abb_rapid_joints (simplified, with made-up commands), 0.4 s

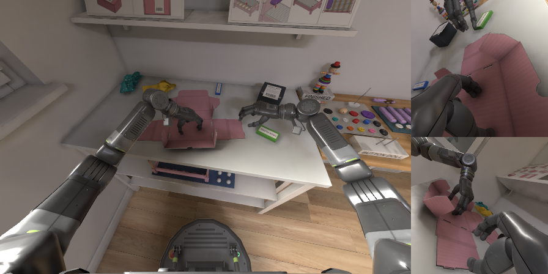R joints 48 42 -33 80 113 -61 -66, 562 -183 65, 18 52 -84, 28 79 55, 40, tips 15 19 124, 24 74 125, 7 74 125, -10 40 66, -22 39 60. L joints 56 22 -40 83 66 -79 -32, 553 71 17, 1 1 -100, -35 94 0, 68, tips 16 -7 124, 23 -91 125, 6 -89 124, -10 -41 64, -21 -40 58. Torso joints 216. Base. Head 0 46. Camera 128 -2 514, 61 0 -79, 0 -100 0
T_ROB_R: MoveAbsJ [47.5,42.5,-32.7,79.5,113.5,-61.4,-66.1], v10, fine, tool0;
T_ROB_R: g_MoveTo 39.7;
T_ROB_R: Set_thumb [15.3,19.5,124.3];
T_ROB_R: Set_index [23.9,74.3,125.2];
T_ROB_R: Set_middle [6.7,74.1,125.4];
T_ROB_R: Set_ring [-9.9,40.2,65.9];
T_ROB_R: Set_little [-21.6,38.9,59.5];
T_ROB_L: MoveAbsJ [56.2,21.8,-40.5,82.9,65.6,-78.6,-32.2], v10, fine, tool0;
T_ROB_L: g_MoveTo 68.1;
T_ROB_L: Set_thumb [15.6,-6.9,124.3];
T_ROB_L: Set_index [23.0,-91.2,124.9];
T_ROB_L: Set_middle [6.4,-88.8,124.3];
T_ROB_L: Set_ring [-9.6,-40.8,63.6];
T_ROB_L: Set_little [-21.4,-39.5,57.5];
Set_torso [215.7];
Set_base [0.0,0.0,0.0];
Set_head [0.0,45.7];

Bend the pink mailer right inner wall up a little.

T_ROB_R: MoveAbsJ [47.8,39.8,-33.1,74.4,113.0,-62.8,-70.4], v80, fine, tool0;
T_ROB_R: g_MoveTo 39.8;
T_ROB_R: Set_thumb [15.5,19.1,124.5];
T_ROB_R: Set_index [23.3,74.5,125.0];
T_ROB_R: Set_middle [7.2,74.5,125.3];
T_ROB_R: Set_ring [-9.9,40.3,66.0];
T_ROB_R: Set_little [-21.4,38.8,59.5];
T_ROB_L: MoveAbsJ [55.0,21.9,-41.0,82.0,65.3,-78.1,-33.3], v40, fine, tool0;
T_ROB_L: g_MoveTo 74.5;
T_ROB_L: Set_thumb [14.6,-2.0,124.3];
T_ROB_L: Set_index [24.0,-91.2,125.0];
T_ROB_L: Set_middle [6.4,-91.8,125.3];
T_ROB_L: Set_ring [-9.6,-40.8,64.9];
T_ROB_L: Set_little [-21.2,-39.5,58.1];
Set_torso [214.8];
